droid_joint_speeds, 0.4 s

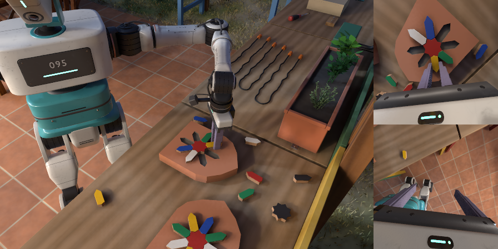R joints 158 49 -117 107 -42 105 -126, 320 -240 1155, 0 0 -100, 0 -100 0, 128. L joints 95 79 -95 106 -89 90 -75, 402 425 871, 0 1 -100, -98 21 0, 21. Torso joints 299. Base. Camera 984 56 1620, -66 29 -70, 39 92 1

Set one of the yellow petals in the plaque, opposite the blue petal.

[0.00, 0.00, 0.00, 0.00, 0.00, 0.00, 0.00, 0.00, 0.00, 0.00, 0.00, 0.00, 0.00, 0.00, 0.00, 0.72, 0.000, 0.000, 0.000, 0.000]
